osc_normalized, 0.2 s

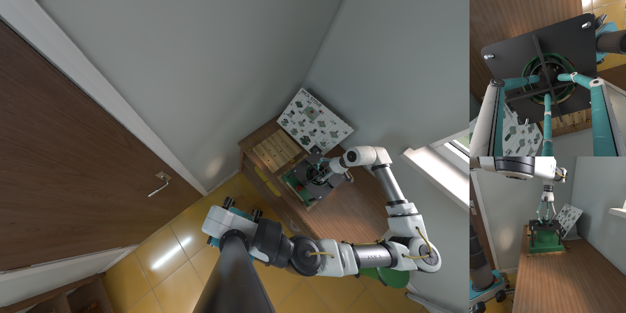R 466 -334 202, -1 8 -100, -24 97 8, 47, tips 0 -28 199, 27 16 199, -26 15 199. Base. Camera 33 11 1138, 34 15 -93, 39 -92 -1

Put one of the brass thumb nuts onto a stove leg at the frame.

[0.000, 0.000, 0.000, 0.000, 0.000, 0.000, 0.45, 0.000, 0.000, 0.000, -0.020, -0.010, -0.001, 0.000, 0.000, 0.000, 0.000, 0.000, 0.000]
